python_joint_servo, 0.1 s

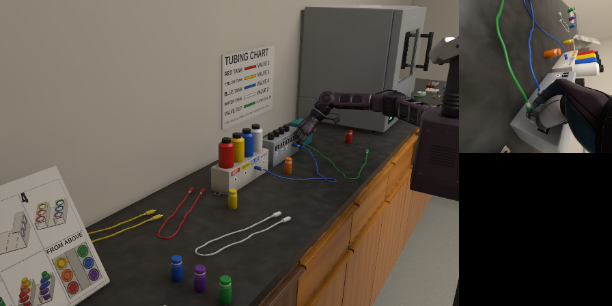R joints 88 49 -93 57 121 -60 -105, 627 -300 56, 50 -14 -86, -3 98 -17, 0, tips 16 33 102, 13 51 106, 6 38 53, -8 36 48, -18 35 43. Torso joints 705. Base. Camera -99 1317 653, 52 -78 -35, -83 -56 1
arm.servo_j([1.539, 0.854, -1.631, 0.994, 2.115, -1.040, -1.837])
arm.gripper.move(0.000)
arm.move_thumb(0.016, 0.033, 0.102)
arm.move_index(0.013, 0.051, 0.106)
arm.move_middle(0.006, 0.038, 0.053)
arm.move_ring(-0.008, 0.036, 0.048)
arm.move_little(-0.018, 0.035, 0.043)
torso.move(0.705)
base.move(0.000, 0.000, 0.000)

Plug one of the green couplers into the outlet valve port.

arm.servo_j([1.528, 0.815, -1.620, 0.918, 2.125, -1.051, -1.871])
arm.move_thumb(0.017, 0.066, 0.081)
arm.move_index(0.022, 0.011, 0.077)
arm.move_ring(-0.009, 0.036, 0.047)
arm.move_little(-0.018, 0.035, 0.044)
